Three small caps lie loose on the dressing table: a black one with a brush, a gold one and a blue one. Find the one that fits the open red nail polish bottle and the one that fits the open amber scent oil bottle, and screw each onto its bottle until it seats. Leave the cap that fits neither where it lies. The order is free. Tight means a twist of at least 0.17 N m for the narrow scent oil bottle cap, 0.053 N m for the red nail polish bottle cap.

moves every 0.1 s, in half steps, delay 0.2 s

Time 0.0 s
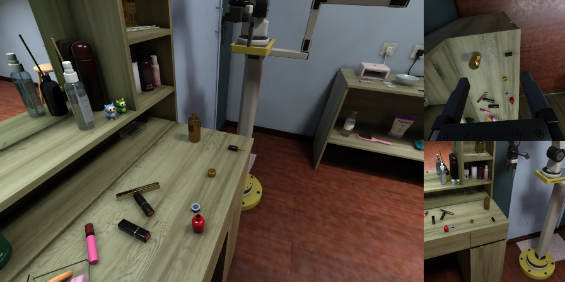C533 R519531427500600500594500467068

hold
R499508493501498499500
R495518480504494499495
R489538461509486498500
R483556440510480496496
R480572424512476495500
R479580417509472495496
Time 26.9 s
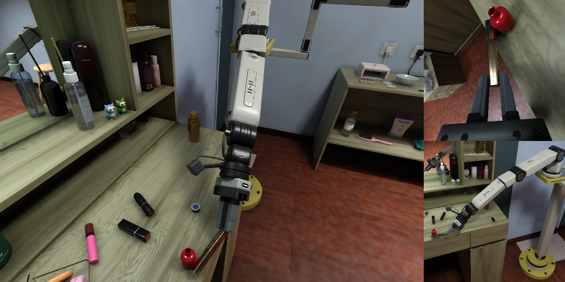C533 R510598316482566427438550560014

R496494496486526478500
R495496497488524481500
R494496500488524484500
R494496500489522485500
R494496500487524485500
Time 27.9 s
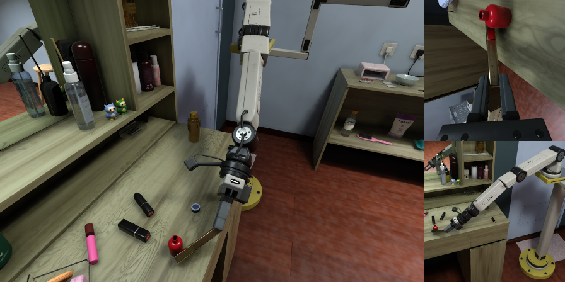C533 R506596315468557424493579562014

R480502523486540496500
R484504530489536502500
R488506532491530505500
R493506531494520508500
R496508525497512508500
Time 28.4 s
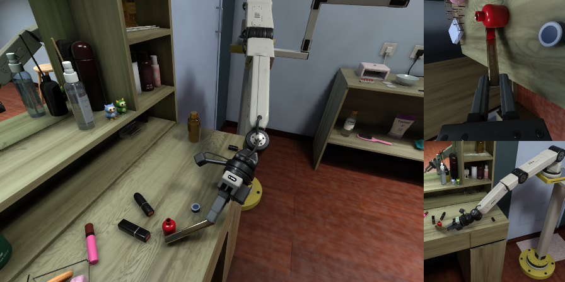C533 R503596320447550431515585550014

R498504518497506505500
R499504511498504504500
hold
hold
hold
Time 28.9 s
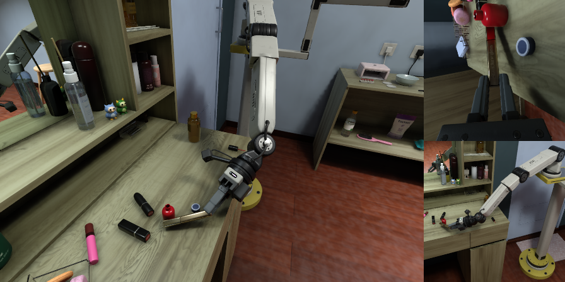C533 R501598325437544436515588545014

R502490496
R502478493
R502456493
R496442501504500502500
R476444519519494512500
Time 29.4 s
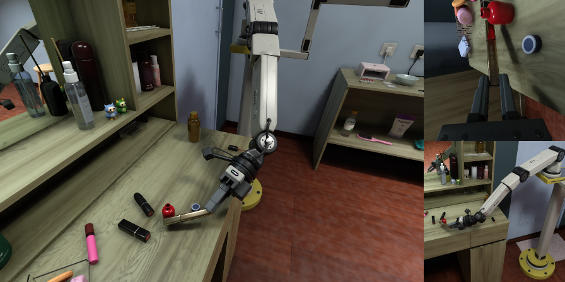C533 R502596325437543436515588545014

R453462537538488525500
R434486552556482533500
R425504560566478537500
R420514564570474536500
R419516565570474533500
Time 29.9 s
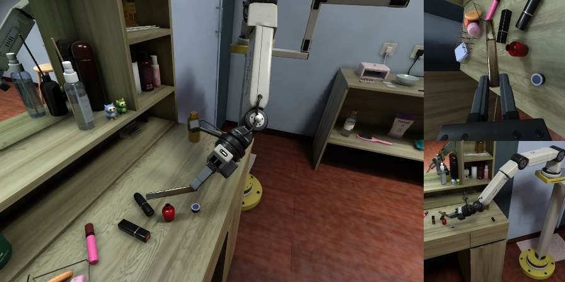C533 R491585333434550444494571570014

R419516565569472532500
R422518562566472529500
R439532549554476521500
R459548532537482515500
R481556515519490507500
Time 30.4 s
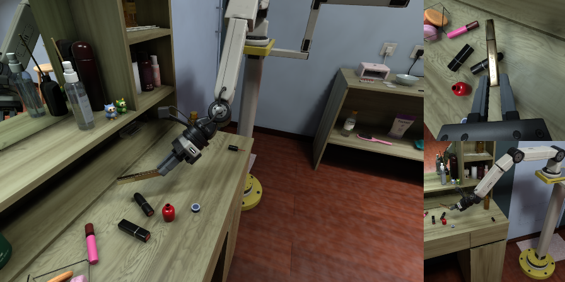C533 R471590349430559461461513591014

R493552504
R500542497
R503532497
R503520497
R501510499
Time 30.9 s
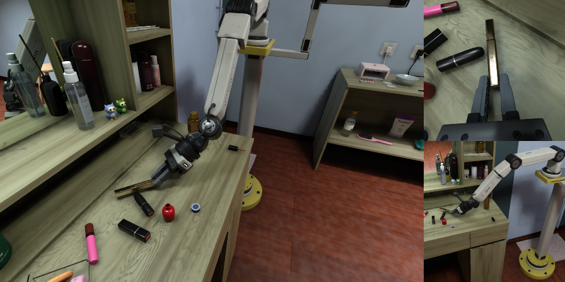C533 R467602352429561464455500589014

hold
hold
R500502500500500500516
hold
R500500500
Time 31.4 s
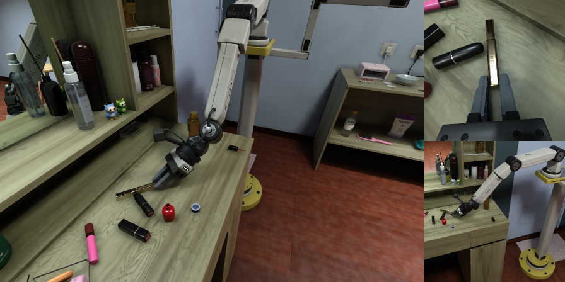C533 R467604351429561464455500589016

hold
R501498501
R505488503
R516474499500496500504
R534462478497480503500
R551458455496460504506
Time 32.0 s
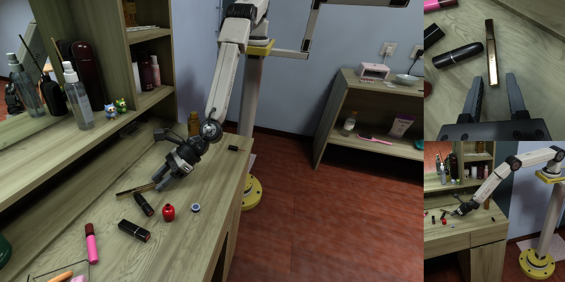C533 R467604352429561464455500589030

R557466432496446504500
R555476421497442503500
R543486434498452504500
R528492456498468504500
R515498478499484501500
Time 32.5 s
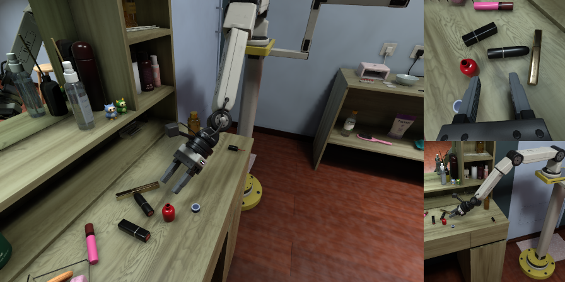C533 R479595339445558440427501568037

R505498490500494500503
hold
hold
R499500501
hold
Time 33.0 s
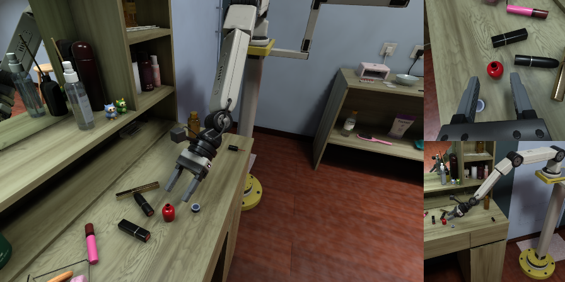C533 R483594333454557432417500556040

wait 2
R497506494
R493514490
R490524482
R487528479
R488524481
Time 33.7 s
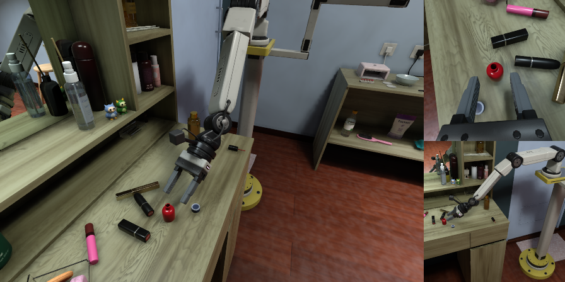C533 R483595332454557432417500556040

R488518484
R492512488
R496508493
hold
hold
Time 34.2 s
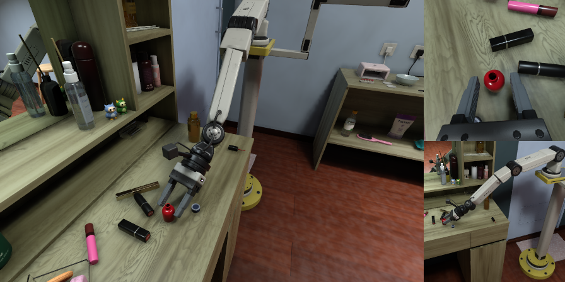C533 R480600328454557432417500556040

hold
R500498500500500500460
hold
R500500500
hold
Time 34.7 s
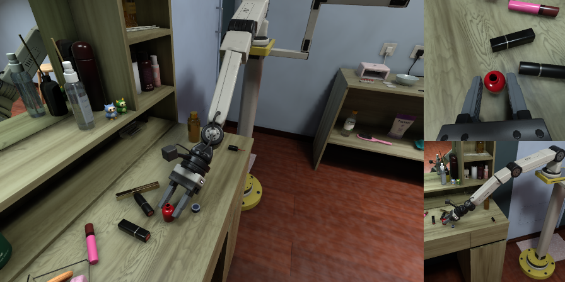C533 R480601327454557432417500556027

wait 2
R501492501
R504484504
R512476516500502500500
R525478531500504500500
R538484549500506500500
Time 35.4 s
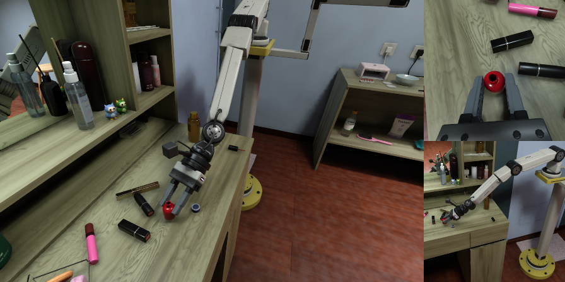C533 R480599328454557432417500556027

R551496562500508500500
R557502572500510500500
R561506577500512500500
R557510572500510500500
R549514563500508500500
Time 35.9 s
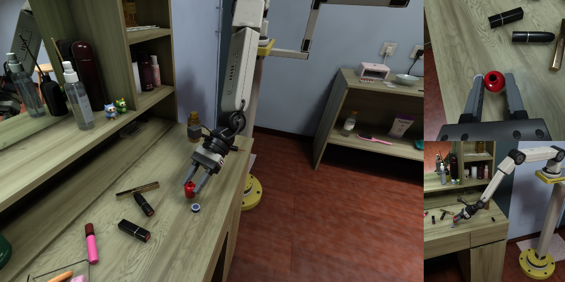C533 R492596343449556435421500562027

R533516543500506500500
R517518522
R509516510
R504510504500502500500
R501504501
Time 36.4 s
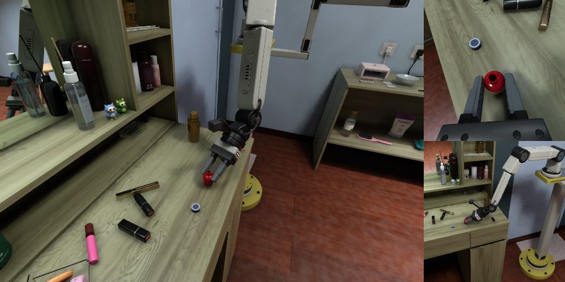C533 R501600355446556438425500566027

hold
hold
R500502500501500499515
hold
R499500501500500500500
hold
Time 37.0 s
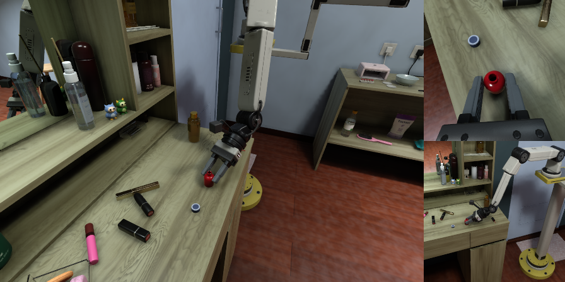C533 R502601355446557438425500566039

R503492503500502500500
R507480507503508497500
R513464518505518493500
R520454531508530488500
R522460542511538479500
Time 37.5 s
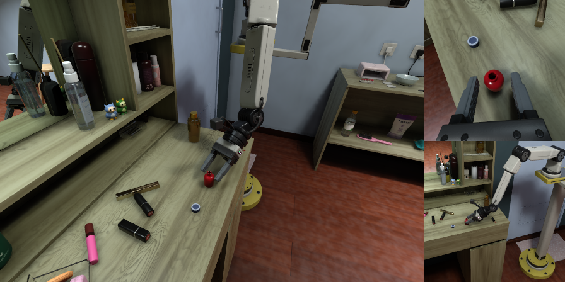C533 R502598356444558441428500569042

R520478546514540474500
R519494548514540471500
R516500548513542467500
R516500548510542464500
R516498548508542461500
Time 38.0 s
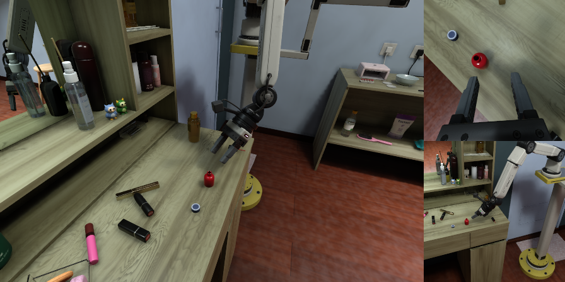C533 R507591366441573465452504587042

R516498548506542459500
R517500549505544458500
R519500548502544458500
R517498546499544457500
R516498545498544459500
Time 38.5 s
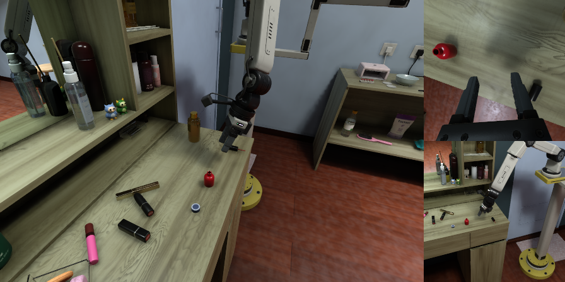C533 R511591379462592489490507599042

R516498545496546460500
R516498545495546461500
R518500543495546464500
R516506539493546468500
R515514532494544473500
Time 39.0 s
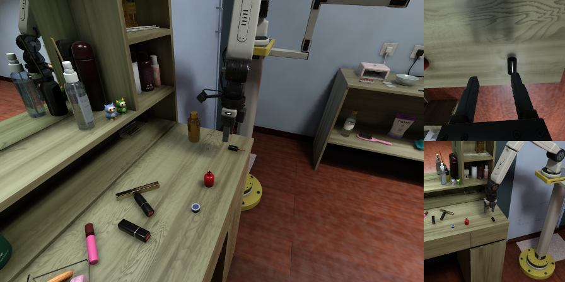C533 R516590392498600495536505593042

R510520520494534481500
R507524507496522490500
R503518500499510496500
R501508499
hold
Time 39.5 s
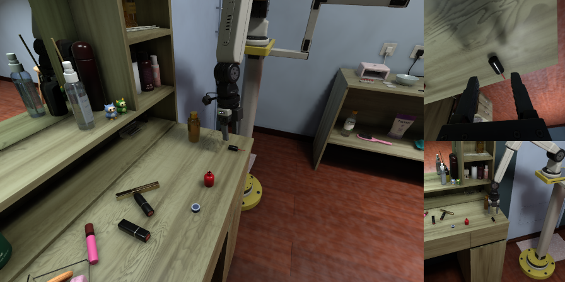C533 R518594397512599489561501579042

hold
R504514499
R506532497
R507542496
R506542495
R504534496
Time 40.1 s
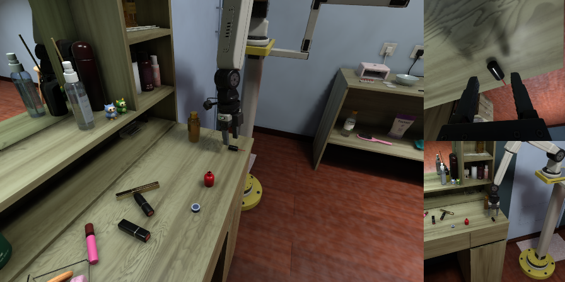C533 R519598397513599489562500578042

R503522497
hold
R500502500
hold
R499500501500500500460
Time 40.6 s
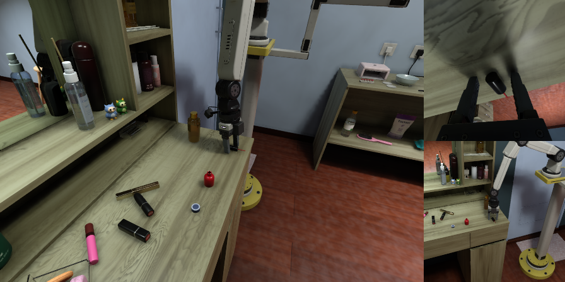C533 R520606396513599489562500578042

R500500500500500500460
R500500500500500500469
hold
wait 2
R500484500503494500500
R499464499506488500500
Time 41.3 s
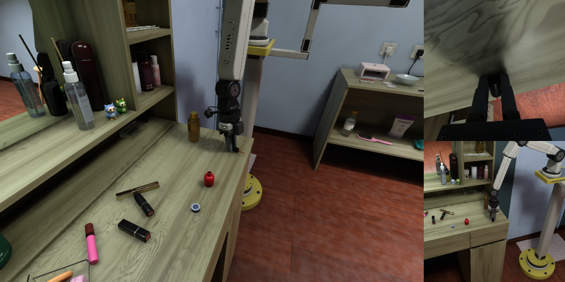C533 R520606396513599489562501578015

R495430488508478503500
R491404478508470509500
R482398462510462520500
R476410449513458529500
R471442440519458539500
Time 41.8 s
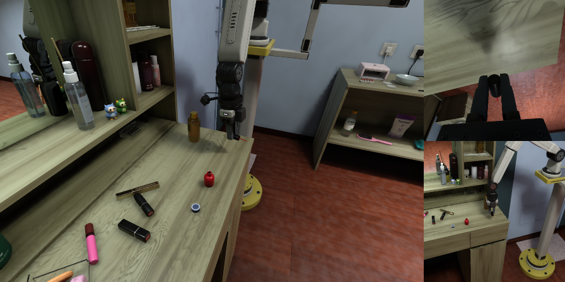C533 R519590393510599496547499588015

R469476439523460547500
R471496440521462554500
R472500442520466558500
R473500446517472560500
R474500448511476563500
